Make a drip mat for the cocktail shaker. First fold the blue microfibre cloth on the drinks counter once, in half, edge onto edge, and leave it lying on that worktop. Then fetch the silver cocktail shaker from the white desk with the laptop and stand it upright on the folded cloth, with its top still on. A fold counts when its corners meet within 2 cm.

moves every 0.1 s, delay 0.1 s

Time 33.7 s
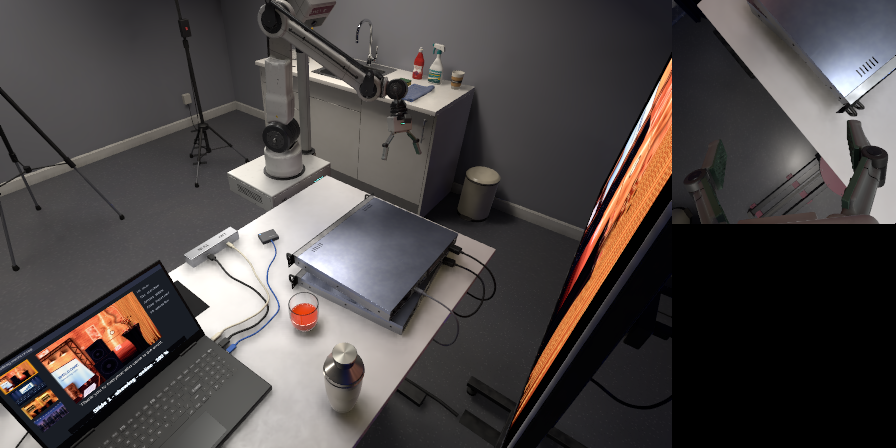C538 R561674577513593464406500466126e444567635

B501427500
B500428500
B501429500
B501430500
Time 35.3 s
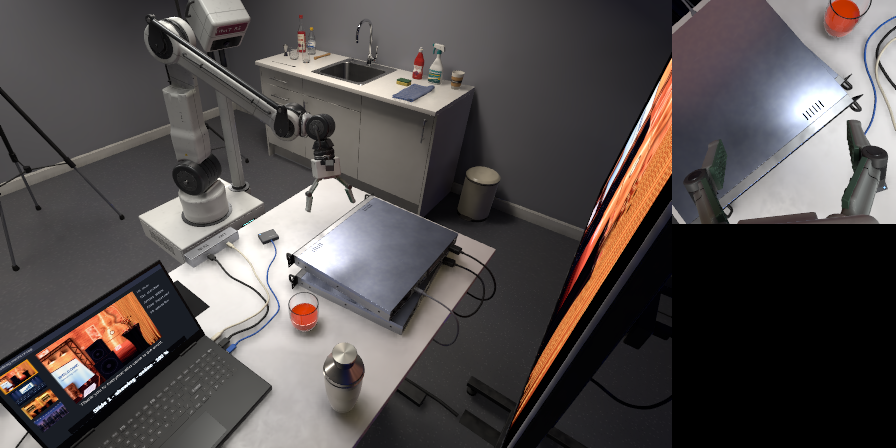C538 R496674498513593465406500466126e377567554

B500485500
B500490500
hold
hold
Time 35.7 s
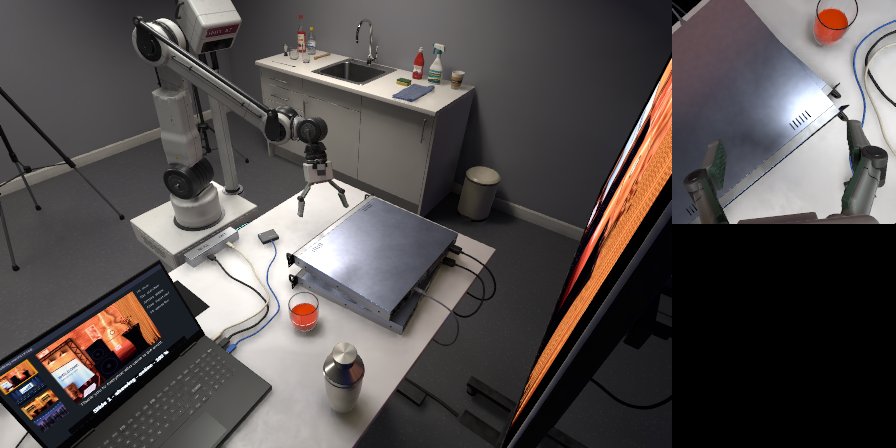C538 R490674491513593465406500466126e373567548

hold
hold
hold
hold
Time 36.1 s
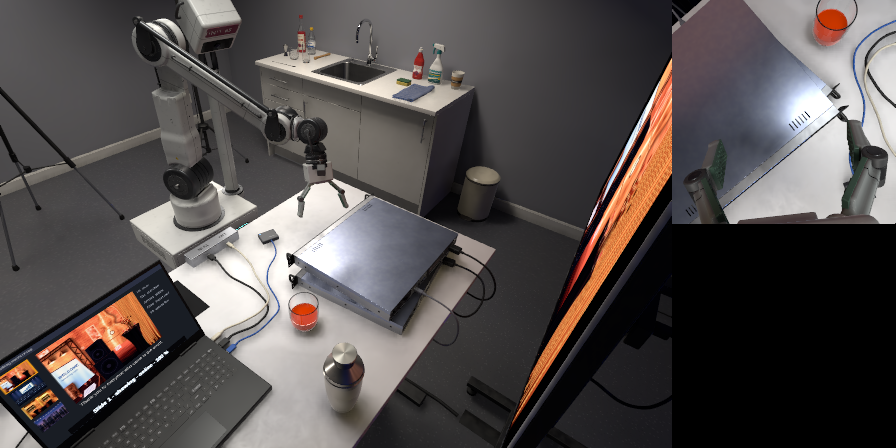C538 R490674491513593465406500466126e373567548

R498501488498498499500
R495503474496496498500
R492504456494494496500
R489505444493493495500
